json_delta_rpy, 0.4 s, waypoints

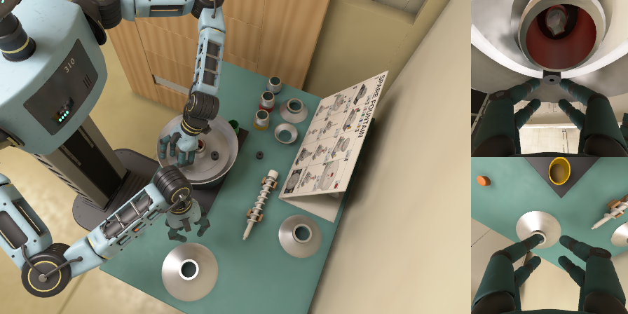R 481 -129 172, 17 -17 -97, 72 70 1, 29, tips 18 -22 131, 19 23 131, -19 22 131, -19 -22 131. L 331 39 149, -27 -50 -82, 88 -47 -1, 28, tips 19 22 131, 19 -22 131, -19 -22 131, -19 22 131. Base. Camera 672 -285 1143, -16 38 -91, 91 42 1

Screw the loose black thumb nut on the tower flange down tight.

{"right": {"position": {"x": 1.3, "y": 1.5, "z": -0.4}, "rotation": {"roll": -0.1, "pitch": 0.1, "yaw": 0.0}, "thumb": {"thumb_x": 0.0, "thumb_y": 0.1, "thumb_z": 0.0}, "index": {"index_x": 0.0, "index_y": -0.8, "index_z": -0.1}, "middle": {"middle_x": 0.0, "middle_y": 0.4, "middle_z": 0.1}, "ring": {"ring_x": 0.0, "ring_y": -0.3, "ring_z": 0.1}}, "left": {"position": {"x": 12.3, "y": 3.1, "z": -5.0}, "rotation": {"roll": 12.4, "pitch": -5.3, "yaw": 22.7}, "thumb": {"thumb_x": -0.2, "thumb_y": -0.5, "thumb_z": 0.0}, "index": {"index_x": 0.0, "index_y": 0.1, "index_z": -0.1}, "middle": {"middle_x": 0.0, "middle_y": -0.6, "middle_z": -0.1}, "ring": {"ring_x": 0.0, "ring_y": 0.6, "ring_z": -0.1}}}
